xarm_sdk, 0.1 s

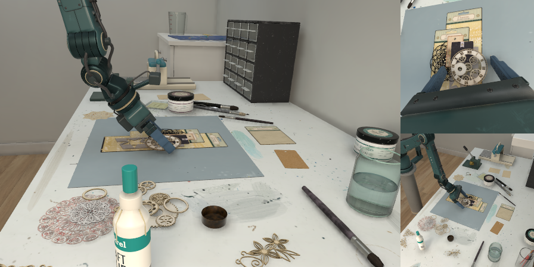R 516 -17 19, 62 16 -77, 21 -98 -4, 102. Camera 459 -712 296, 20 91 -35, 98 -20 4
arm.set_servo_cartesian([516.1, -16.7, 19.1, -176.9, -39.9, 9.8])
arm.set_gripper_position(788)

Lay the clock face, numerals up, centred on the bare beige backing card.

arm.set_servo_cartesian([516.0, -16.6, 18.6, -176.8, -39.9, 9.8])
arm.set_gripper_position(655)
